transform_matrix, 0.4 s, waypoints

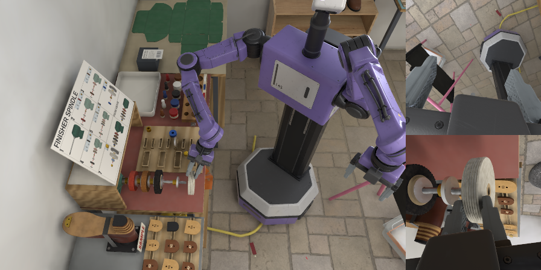R 602 -115 143, 54 -2 -84, -49 80 -34, 25. L 423 413 492, 0 0 -100, 0 -100 0, 94. Camera 1018 396 1347, -40 -42 -82, -69 73 -4
right matrix: -0.680 -0.493 0.542 0.602 -0.597 0.802 -0.019 -0.115 -0.425 -0.337 -0.840 0.143; gripper: 0.025
left matrix: 1.000 -0.001 0.000 0.423 -0.001 -1.000 0.000 0.413 0.000 0.000 -1.000 0.492; gripper: 0.094

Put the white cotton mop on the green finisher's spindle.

right matrix: -0.680 -0.492 0.543 0.606 -0.596 0.803 -0.020 -0.120 -0.427 -0.337 -0.839 0.143; gripper: 0.009
left matrix: 1.000 -0.001 0.001 0.423 -0.001 -1.000 0.000 0.413 0.001 0.000 -1.000 0.493
